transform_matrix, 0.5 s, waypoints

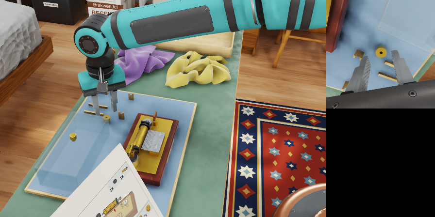R 824 79 60, 0 0 -100, 70 71 -1, 37. Camera 429 680 662, 27 -71 -65, -93 -37 2
matrix: -0.715 0.699 -0.004 0.824 0.699 0.715 -0.005 0.079 -0.001 -0.006 -1.000 0.060; gripper: 0.037

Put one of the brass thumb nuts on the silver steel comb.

matrix: -0.715 0.699 0.000 0.825 0.699 0.715 0.001 0.080 0.001 0.001 -1.000 0.031
